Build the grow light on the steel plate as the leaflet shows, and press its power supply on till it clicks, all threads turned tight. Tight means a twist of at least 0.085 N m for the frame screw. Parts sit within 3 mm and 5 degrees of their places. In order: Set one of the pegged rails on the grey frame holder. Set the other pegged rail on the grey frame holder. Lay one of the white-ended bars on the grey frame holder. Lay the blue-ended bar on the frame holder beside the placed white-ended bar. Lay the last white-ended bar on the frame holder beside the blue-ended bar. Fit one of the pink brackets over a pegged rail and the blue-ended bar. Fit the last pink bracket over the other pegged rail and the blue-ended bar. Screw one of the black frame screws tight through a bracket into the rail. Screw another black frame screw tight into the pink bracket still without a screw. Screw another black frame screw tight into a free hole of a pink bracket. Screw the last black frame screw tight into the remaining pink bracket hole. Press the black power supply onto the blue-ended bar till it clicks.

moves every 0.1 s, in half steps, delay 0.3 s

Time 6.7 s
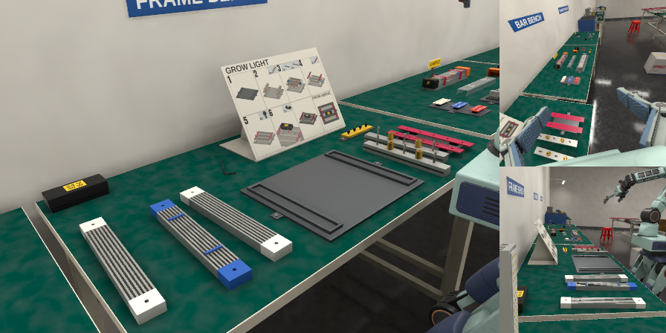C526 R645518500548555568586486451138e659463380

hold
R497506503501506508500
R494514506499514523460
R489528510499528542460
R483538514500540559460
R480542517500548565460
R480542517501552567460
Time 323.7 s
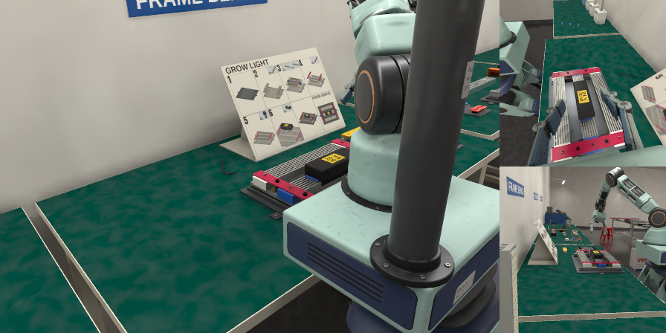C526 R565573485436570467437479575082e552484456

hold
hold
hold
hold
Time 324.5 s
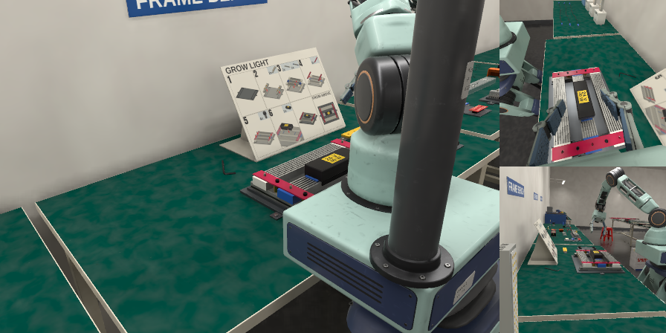C526 R565573485436570467437478575082e552484456

done
